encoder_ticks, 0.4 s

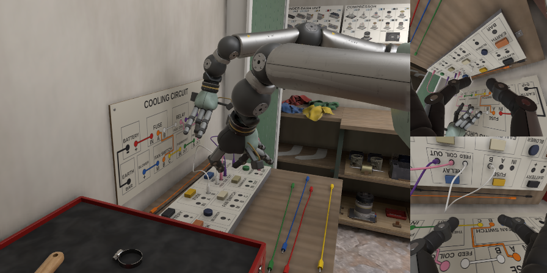R joints 110 -3 -126 48 -60 36 56, 728 -13 222, 18 14 -97, -7 99 13, 60, tips 0 -41 140, 23 102 129, 0 38 140, -23 103 129. L joints 113 71 -107 110 -59 19 -5, 553 283 236, 28 -48 -83, 78 62 -9, 24, tips 0 22 145, 23 -102 129, 0 -20 146, -23 -102 129. Torso joints 725. Base. Camera 381 1023 544, 29 -91 -29, -95 -30 1
3301,2017,614,2589,1369,2458,2682,60,0,-41,140,23,102,129,0,38,140,-23,103,129,3333,2861,826,3299,1378,2262,1993,24,0,22,145,23,-102,129,0,-20,146,-23,-102,129,725,0,0,2048

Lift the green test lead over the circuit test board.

3352,2090,657,2799,1370,2419,2595,35,0,-29,130,23,103,129,0,22,130,-23,103,129,3332,2861,826,3299,1379,2262,1992,24,0,21,145,23,-103,129,0,-20,146,-23,-103,129,725,0,0,2048
